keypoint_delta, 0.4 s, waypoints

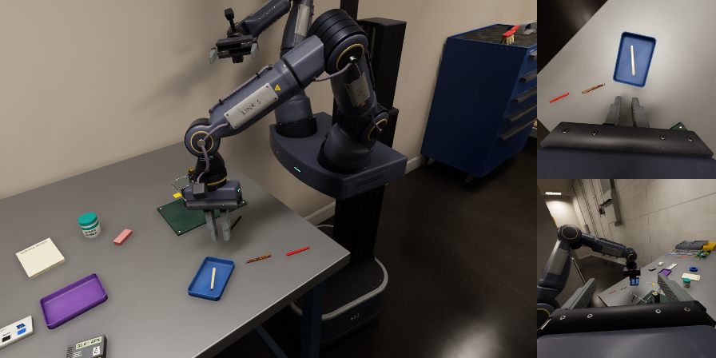R -112 227 1008, -3 7 -100, -99 11 4, 110. L -125 510 571, 7 98 -19, -99 9 13, 18. Camera 570, -2 54 84, 100 4 0

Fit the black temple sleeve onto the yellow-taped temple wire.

R500500500500500500500500500 L510511535515497601511500585
